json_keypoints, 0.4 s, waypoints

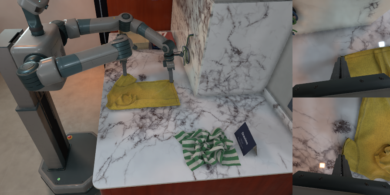R 465 219 49, 0 -7 -100, -1 -100 7, 3. L 792 148 27, 14 -7 -99, 1 -100 7, 3. Base. Camera 551 -1078 959, 4 75 -66, 100 -6 -1
{"right": {"points": [464.9, 227.5, 168.2, 465.5, 230.9, 47.7, 465.4, 207.9, 49.3]}, "left": {"points": [775.8, 156.4, 145.8, 792.6, 136.9, 28.0, 792.4, 159.7, 26.4]}, "base": [0.0, 0.0, 0.000]}

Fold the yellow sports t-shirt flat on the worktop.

{"right": {"points": [472.7, 168.7, 217.2, 473.1, 181.7, 97.5, 473.0, 161.7, 97.0]}, "left": {"points": [775.1, 133.6, 163.2, 793.3, 127.0, 44.4, 793.2, 147.0, 44.9]}, "base": [0.1, 0.0, 0.000]}
